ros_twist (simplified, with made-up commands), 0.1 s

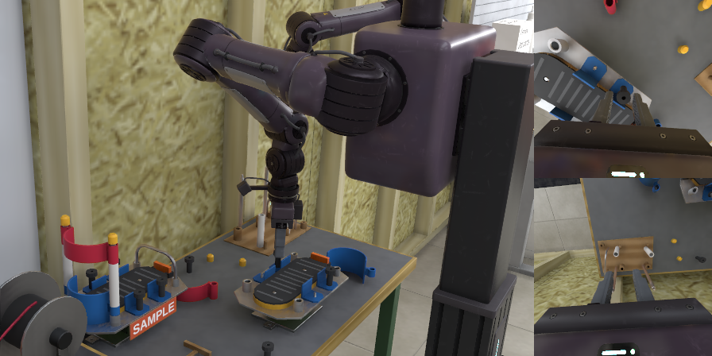R 468 -271 279, 0 0 -100, 0 100 0, 31. L 334 -7 110, 0 0 -100, 55 -84 0, 32. Base. Camera -336 1147 760, 49 -80 -34, -84 -54 5

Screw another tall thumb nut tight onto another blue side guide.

right_twist: {linear: {x: 0.000, y: 0.000, z: 0.000}, angular: {x: 0.00, y: 0.00, z: 0.00}}
right_gripper: {position: 0.031}
left_twist: {linear: {x: 0.033, y: 0.007, z: 0.102}, angular: {x: 0.00, y: 0.00, z: 0.52}}
left_gripper: {position: 0.032}
cmd_vel: {linear: {x: 0.000, y: 0.000}, angular: {z: 0.00}}
